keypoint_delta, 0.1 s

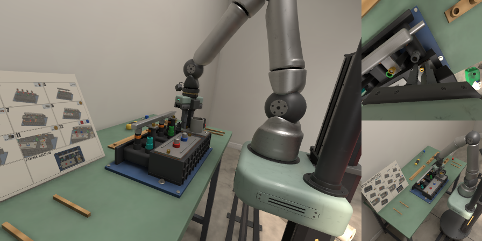R 47 204 705, 0 100 0, 77 0 63, 17. Base. Camera 311, 3 26 97, 99 -12 0

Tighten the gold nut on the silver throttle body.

R500500500492500499508500501
